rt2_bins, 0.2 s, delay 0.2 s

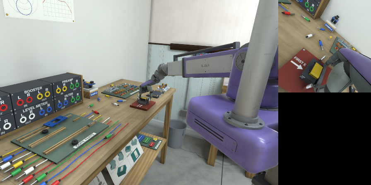R 716 87 50, -2 2 -100, 75 67 0, 29, tips 15 12 122, 15 79 123, 7 32 70, -8 28 65, -17 31 57. Base. Camera -312 568 466, 87 -37 -32, -38 -92 5

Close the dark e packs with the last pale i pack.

0 128 128 128 128 128 128 175 128 122 129 128 134 128 128 128 128 128 128 129 128 128 127 128 128 128
